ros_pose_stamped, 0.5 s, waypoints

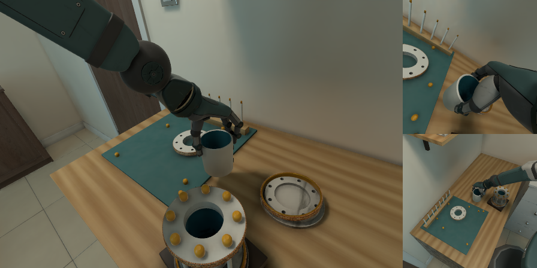R 628 -63 136, 0 0 -100, 99 -14 -1, 71, tips 15 5 125, 21 94 127, 4 90 125. Base. Camera 403 -362 425, 44 70 -57, 79 -61 -13
pose: {position: {x: 0.6281, y: -0.0627, z: 0.1362}, orientation: {x: -0.755, y: -0.656, z: 0.001, w: 0.003}}
gripper: {position: 0.0714}
thumb: {thumb_x: 0.0154, thumb_y: 0.0054, thumb_z: 0.1249}
index: {index_x: 0.0211, index_y: 0.0935, index_z: 0.1274}
middle: {middle_x: 0.0039, middle_y: 0.0899, middle_z: 0.1252}
base: {forward: 0.0000, left: 0.0000, turn_left: 0.000}

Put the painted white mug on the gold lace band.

pose: {position: {x: 0.6860, y: -0.1692, z: 0.1396}, orientation: {x: -0.802, y: -0.598, z: -0.002, w: 0.001}}
gripper: {position: 0.0566}
thumb: {thumb_x: 0.0158, thumb_y: 0.0332, thumb_z: 0.1221}
index: {index_x: 0.0208, index_y: 0.0832, index_z: 0.1287}
middle: {middle_x: 0.0043, middle_y: 0.0762, middle_z: 0.1236}
base: {forward: 0.0001, left: 0.0000, turn_left: 0.000}
